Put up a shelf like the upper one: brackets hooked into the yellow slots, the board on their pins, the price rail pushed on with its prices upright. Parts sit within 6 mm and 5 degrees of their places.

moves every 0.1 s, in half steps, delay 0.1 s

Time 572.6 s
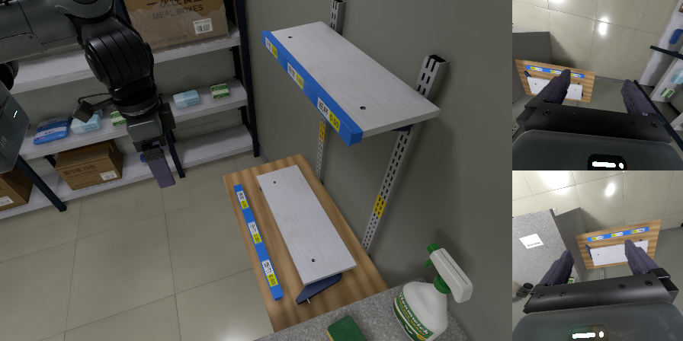C546 R447599353500600500469500595094e377532326 L387595448500600500469500595094e312512484

hold
B504502503
B515508510
B529515519
B540521526
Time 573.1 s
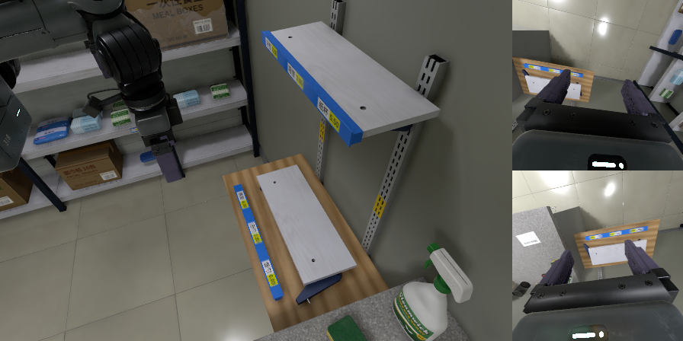C546 R451600359500600500468500595094e380532329 L389595453500600500468500595094e313512486

B546524529
B547524530
B542522527
B532517521
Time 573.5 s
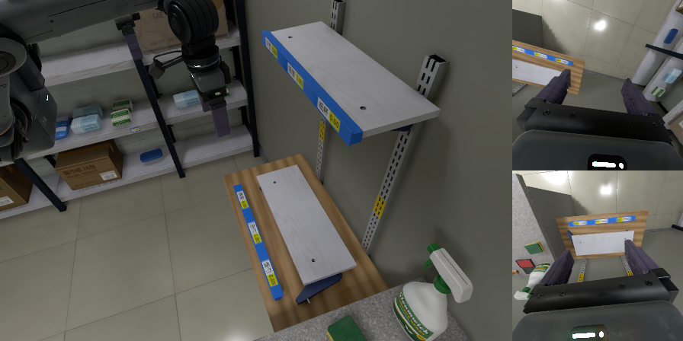C546 R472599390500600500459500591094e402532353 L401595478500600500459500591094e321512503

B515510513
hold
hold
hold
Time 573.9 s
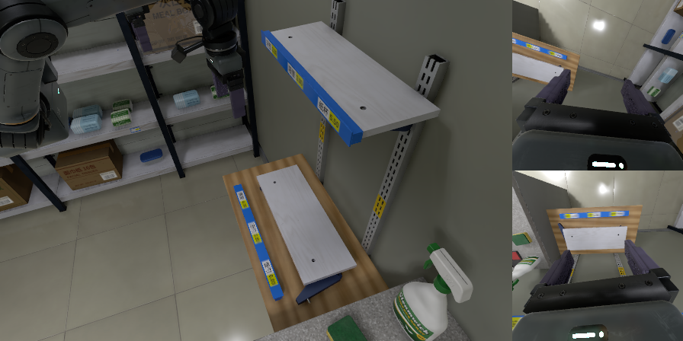C546 R476600401500600500456500590094e411532365 L403595487500600500456500590094e324512512

hold
hold
hold
hold
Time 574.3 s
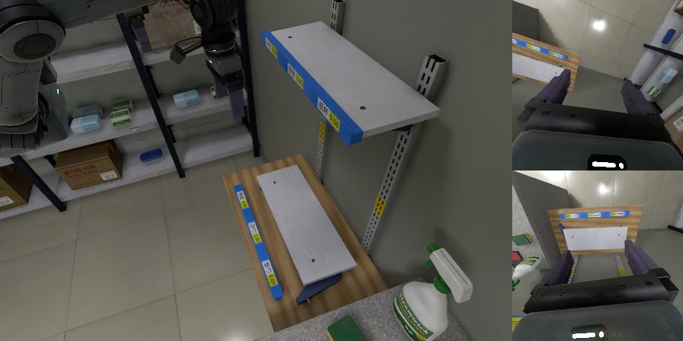C546 R476599400500600500456500590094e411532364 L403595486500600500456500590094e324512511

R500526502507496497500e495506471
R496556501513490494500e493520438
R492582500520488492500
R491596502525488488500
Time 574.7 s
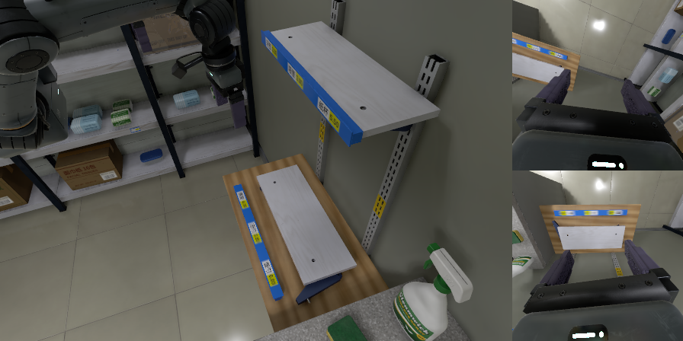C546 R476608401503600506452496588094e410534358 L403595486500600500456500590094e324512511

R487602502527488487500
R486602501527492487500
R482604497525496484500
R479602492523502484500
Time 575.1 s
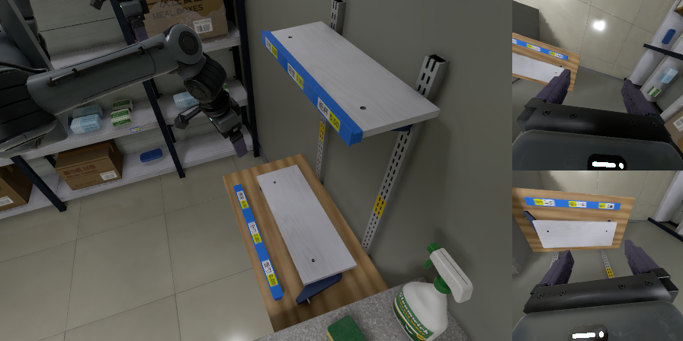C546 R473631401511596526445484582094e410551335 L403595486500600500456500590094e324512511

R478600490524508482500e468634413
R478600488522512482500e458654421
R480598486518516481500e445666437
R482596486516518481500e435674455
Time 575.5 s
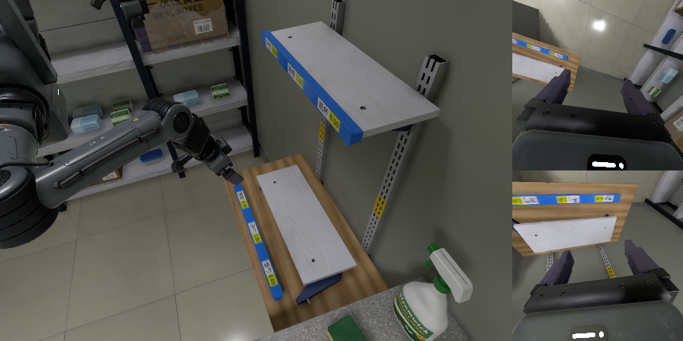C546 R468653398526588540448478582094e403580316 L403595486500600500456500590094e324512511

R486596487514520480500e424660473
R492604478508524481500e419632487
R505604483503526482500e439594499
R514604488501524484500
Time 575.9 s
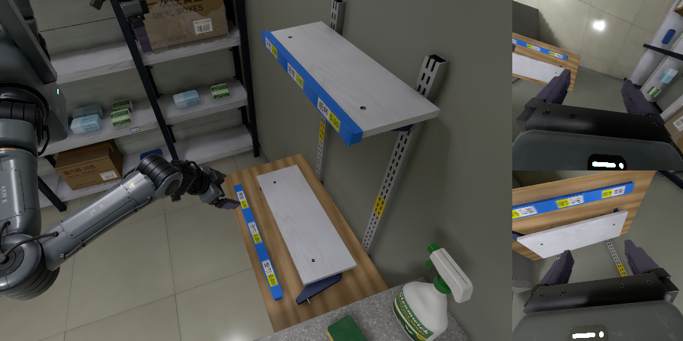C546 R466675395545579542458478588094e388614310 L403595486500600500456500590094e324512511

R529602495494518487500
R540600501490514490500
R554594506487510492500
R557592511487506495500
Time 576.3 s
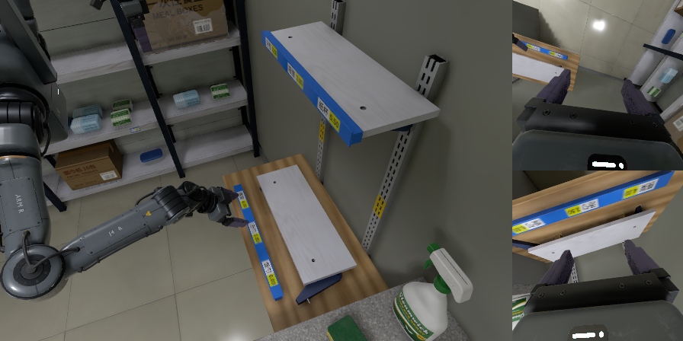C546 R473698395557576531468485594094e384629314 L403595486500600500456500590094e324512511

R560586515484502497500
R562576518482500499500
R552560514486500499500
R539542509490500500500
